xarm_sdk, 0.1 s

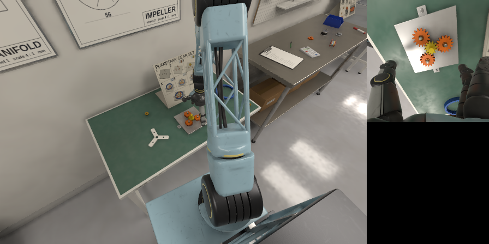R 581 -207 84, 1 -1 -100, 99 -15 1, 152, tips 0 -92 176, 30 122 159, 0 90 178, -30 125 157. Camera 7 171 867, 55 -27 -79, -44 -90 0
arm.set_servo_cartesian([580.7, -207.4, 83.9, 179.6, 0.2, 81.2])
arm.set_gripper_position(850)
arm.move_thumb(0.0, -91.8, 176.2)
arm.move_index(30.3, 122.0, 159.4)
arm.move_middle(0.0, 89.7, 178.3)
arm.move_ring(-30.3, 124.5, 156.8)

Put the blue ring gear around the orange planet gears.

arm.set_servo_cartesian([583.6, -215.6, 83.8, 179.6, 0.2, 81.2])
arm.move_thumb(0.0, -93.4, 175.4)
arm.move_index(30.3, 124.9, 156.7)
arm.move_middle(0.0, 90.2, 178.1)
arm.move_ring(-30.3, 124.4, 157.0)
